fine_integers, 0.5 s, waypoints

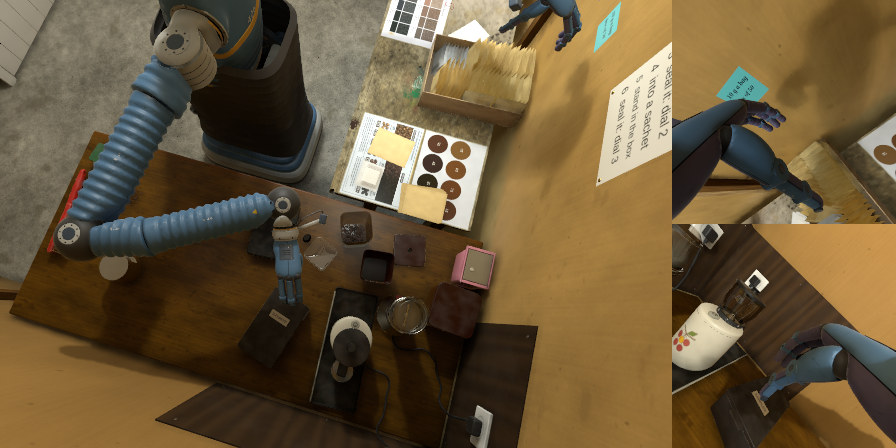R 492 -734 917, 19 -52 -84, 29 -78 55, 44, tips 15 12 144, 23 71 142, 6 71 142, -11 72 138. L 874 -13 1158, 0 0 -100, -100 0 0, 116, tips 15 27 139, 23 -111 142, 6 -111 142, -11 -112 137. Camera 600 -772 1982, -5 22 -97, 96 28 1
49195,-73424,91650,25249,4475,1283,4386,1486,1168,14416,2267,7056,14200,566,7051,14192,-1064,7180,13788,87350,-1321,115839,-22214,22213,42,11620,1506,2679,13882,2305,-11089,14217,605,-11083,14210,-1055,-11152,13746

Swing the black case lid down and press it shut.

done
